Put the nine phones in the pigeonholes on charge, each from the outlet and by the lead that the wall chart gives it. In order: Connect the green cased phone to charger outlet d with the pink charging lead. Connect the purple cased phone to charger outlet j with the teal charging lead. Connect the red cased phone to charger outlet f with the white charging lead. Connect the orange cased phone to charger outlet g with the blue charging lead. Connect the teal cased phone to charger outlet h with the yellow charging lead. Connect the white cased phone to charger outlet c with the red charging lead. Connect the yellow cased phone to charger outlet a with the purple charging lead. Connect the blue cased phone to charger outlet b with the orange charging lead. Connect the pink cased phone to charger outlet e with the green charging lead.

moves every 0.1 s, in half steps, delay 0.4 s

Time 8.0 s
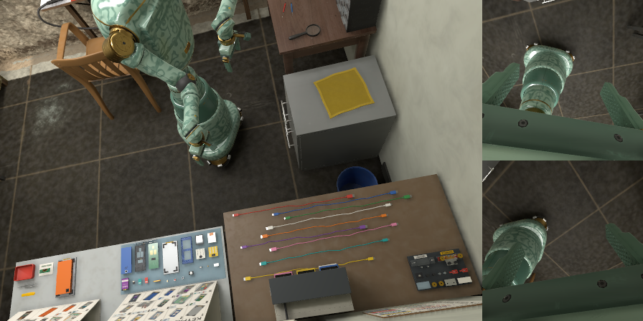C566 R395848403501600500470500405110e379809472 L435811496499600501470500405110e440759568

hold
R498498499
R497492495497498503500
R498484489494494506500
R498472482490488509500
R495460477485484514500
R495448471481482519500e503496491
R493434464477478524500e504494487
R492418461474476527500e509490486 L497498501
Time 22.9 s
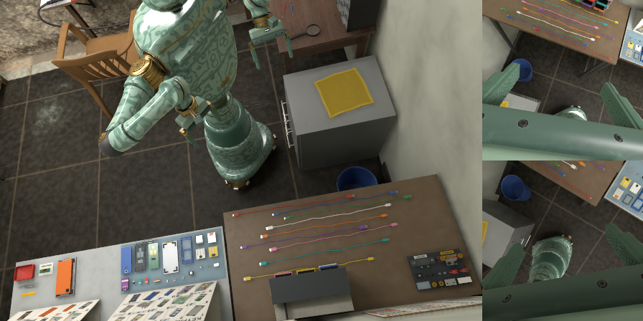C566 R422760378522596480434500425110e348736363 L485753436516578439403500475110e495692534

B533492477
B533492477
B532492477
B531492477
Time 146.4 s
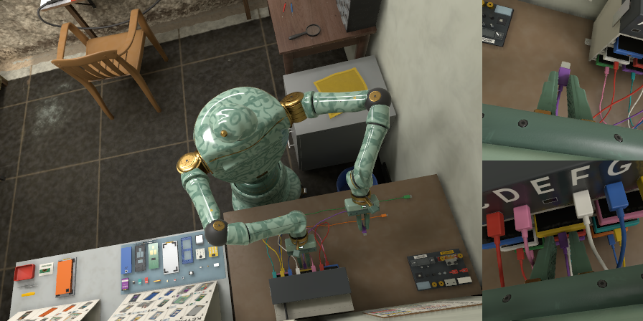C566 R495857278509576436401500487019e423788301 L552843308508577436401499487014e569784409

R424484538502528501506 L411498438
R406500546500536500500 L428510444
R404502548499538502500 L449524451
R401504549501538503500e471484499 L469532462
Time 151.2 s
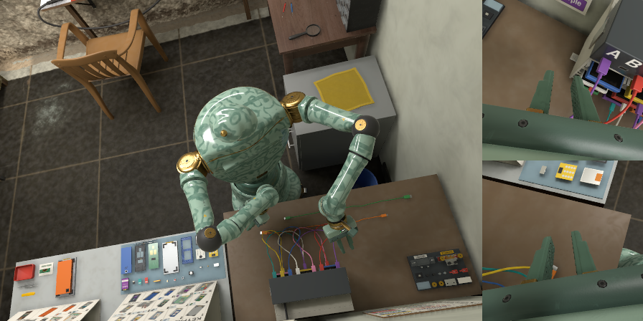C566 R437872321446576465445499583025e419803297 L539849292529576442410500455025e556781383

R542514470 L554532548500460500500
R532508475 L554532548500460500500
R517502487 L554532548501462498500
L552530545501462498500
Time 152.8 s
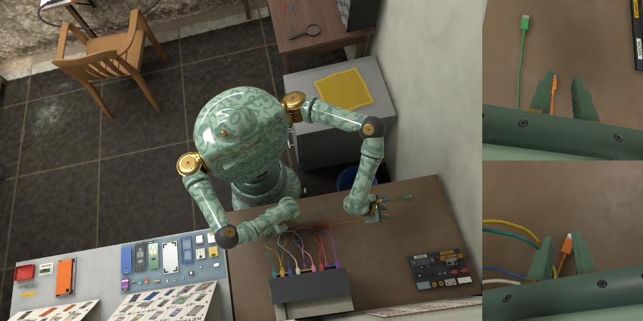C566 R452885316443576471453499588025e428810300 L584880330564577504506500400025e563797385

hold
hold
R499510504498498499508
R498522506498496499500
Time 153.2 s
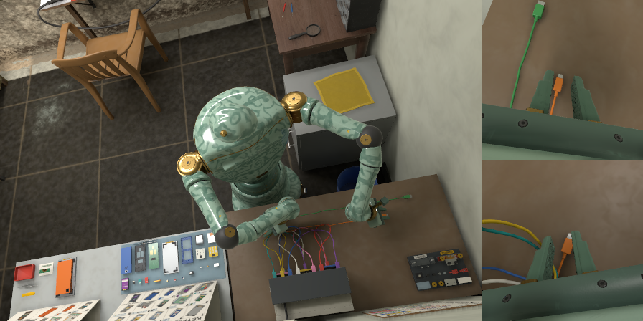C566 R452885316443576471453499588025e428810300 L584886331563577512518500402025e561801382

R498526506
R499526504501498498500
R499524502e498524499
R498520499e498522499
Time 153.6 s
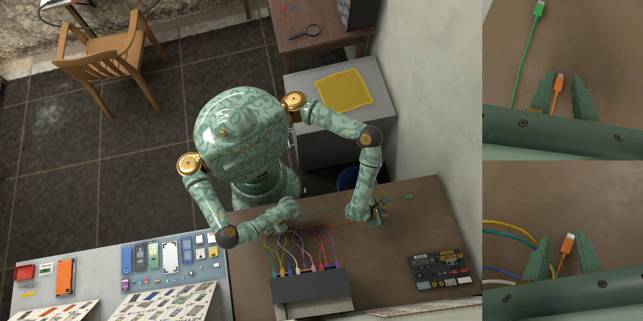C566 R452888316443576469452500588033e428812300 L584886331563577512518500402025e561801382

R500512500 L490500499
R499506502498500499467 L481498500500502500500
L477500499500504500500
L482500498500504500500
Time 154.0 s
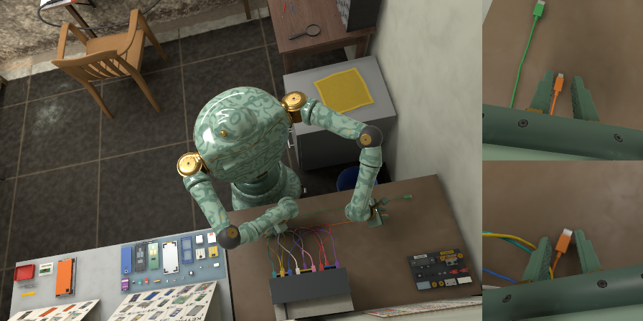C566 R452893317444577469451500587033e428816300 L584886331563577511518500402025e561801382

L487500500
hold
L500498500
hold
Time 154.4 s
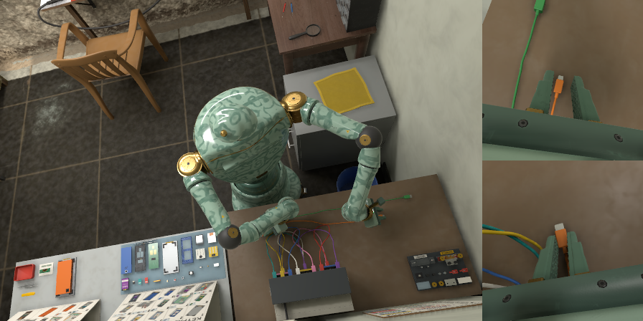C566 R452893317444576468452501587014e429816301 L580886331563577510516500401025e561801381

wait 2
L500508500
L500520500500502500500
L502528501
L502528501
L500524500
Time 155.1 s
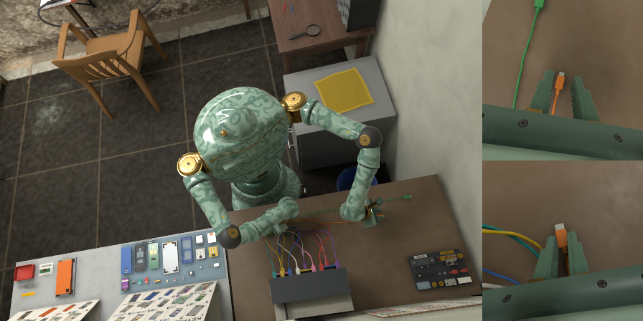C566 R452893317444576468451501587014e429816301 L579886331563577510515500401025e560801381

L500520500
L499512502
L497506501
hold
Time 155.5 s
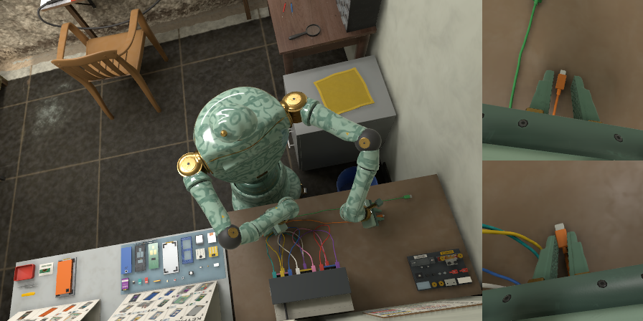C566 R452893317444576468451501587014e429816301 L580892331564577509514500401025e560805380

hold
L499502502500500500475
hold
hold
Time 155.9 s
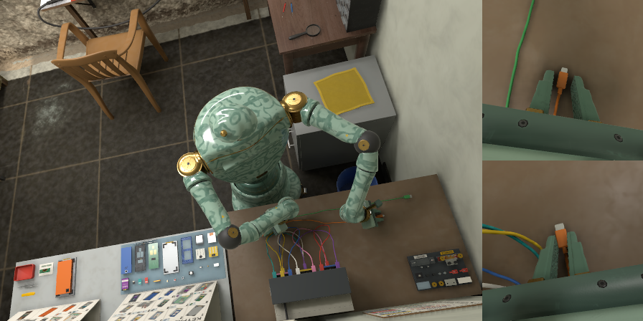C566 R452893317444576468451501587014e429816301 L580894331564576509514500401025e560806379

hold
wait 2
R499490504 L500488500
R497472508 L498470506497502501500
R499448515500496500500 L495446520498508499500
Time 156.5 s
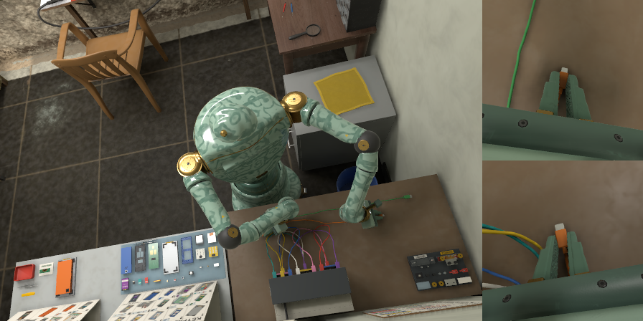C566 R452893317444576468451501587014e429816301 L580894331564576510515500401011e560806379

R502430524500494500500 L492430535500516500500
R505422529500490500500 L490424543502522501500
R504422527499488502500 L488422540502522501500
R506416513e503440510 L490416522501514498500
R510414497502496501500e490440505 L487414500501506498500
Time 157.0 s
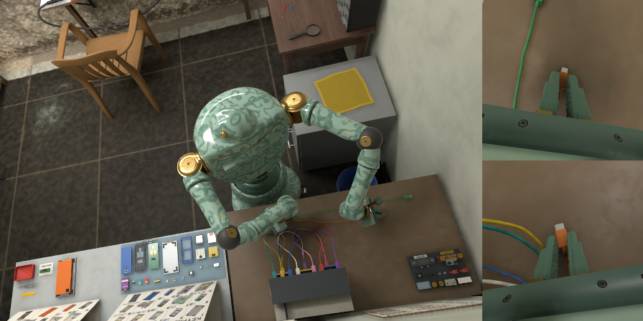C566 R452886319445577467450501586014e429809301 L579886333564576506510499400011e563797386

R504438482502486501500 L470436477503516499500
R496464473499472502500 L452464461502530501500
R494476468497466501500 L445478452500536500500
R496478469500464500500 L443480451500538500500
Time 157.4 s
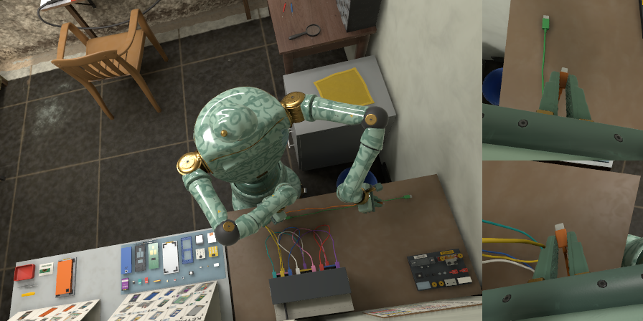C566 R453868323447577464444501583014e429796302 L577869340564576497497499400011e565784396

R496478469500464500500 L443478451500540500500
R496478469500464500500 L442478453500540500500
R496476469500466500500 L442478453500538500500
R496476469498466499500 L442480453500538500500
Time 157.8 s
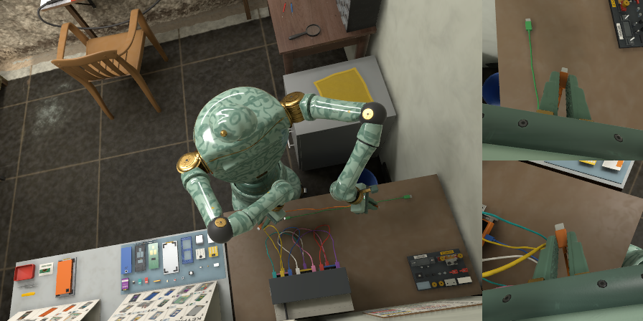C566 R453859317455576454428500570014e424786302 L567861331562576484475500403011e562780393

R495478471498466499500 L442480453500538500500
R495478471500464500500 L442480453500540500500
R495476471500464500500e442484491 L442478453500540500500
R495476471501464498500e437486493 L441478455499538502500
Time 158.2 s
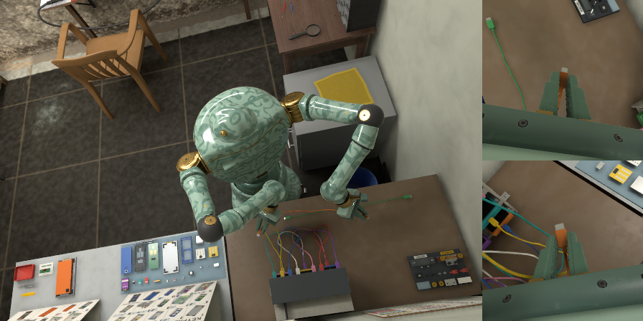C566 R452855310469576444412500548014e417779302 L554856320555576467448501414011e559778390

R495478471500466500500e436484495 L441478455499538502500
R495478471500466500500 L442478453498538499500
R497478472500466500500 L442480453498538499500
R496480473498468499500 L440480452500540500500
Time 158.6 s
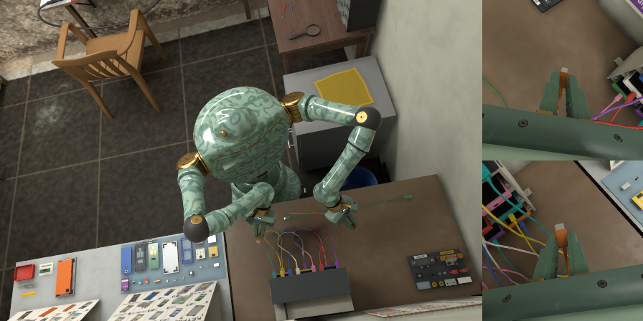C566 R451850304485576437403500523014e405775301 L542852310544577453426501433011e556776387

R496484480498476499500 L440478454500540500500
R498488489500484500500 L443482457500538500500
R500492494 L450506460500534500500
L459532465499528502500
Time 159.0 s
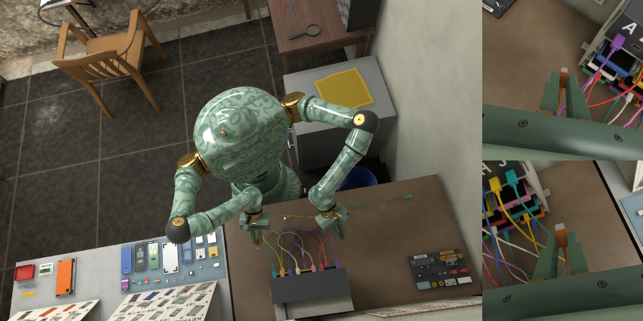C566 R450845297502577436400500497014e390773301 L529847299528576442410501457011e554777383

R500500500 L476556477499516502500
L491570489
L498564493
L500548494
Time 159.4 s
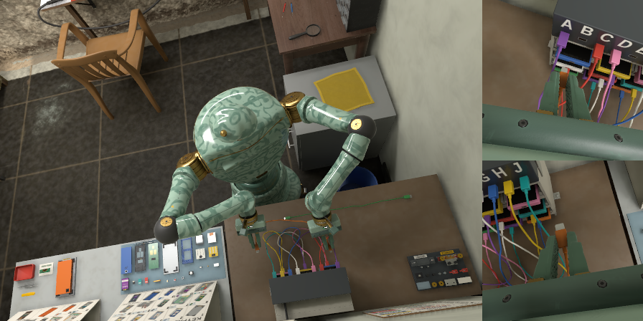C566 R450843295508576436401500487014e386773301 L517847290512577437402501482011e551780378

L499526496
hold
hold
hold
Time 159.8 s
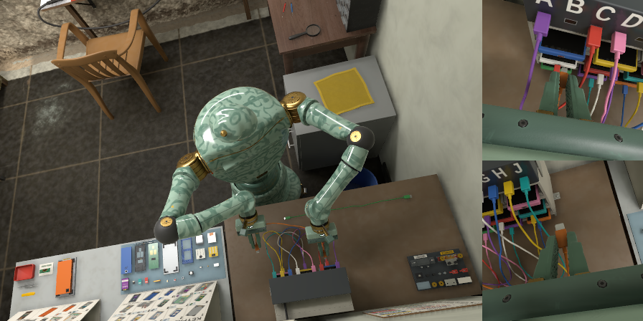C566 R450843295508576436401500487014e386773301 L515860286508577436401500487011e551789374

L508500494
L515500486
L512500483
L503498484
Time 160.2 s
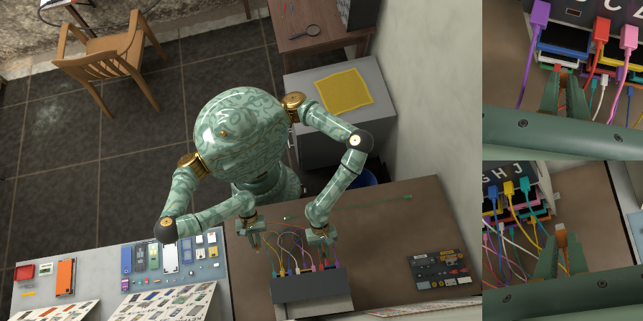C566 R450843295508576436401500487014e386773301 L515862286509577436401500487011e551789373

L501498485
L502498488
L503498486
L502498482
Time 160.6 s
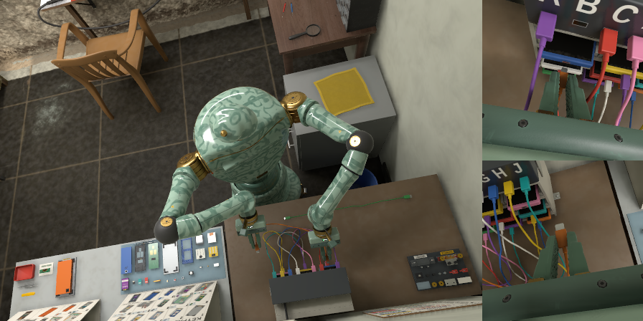C566 R450843295508576436401500487014e386773301 L517863283508577437401500487011e550790372

L501498477
L503498473
L504500476
hold
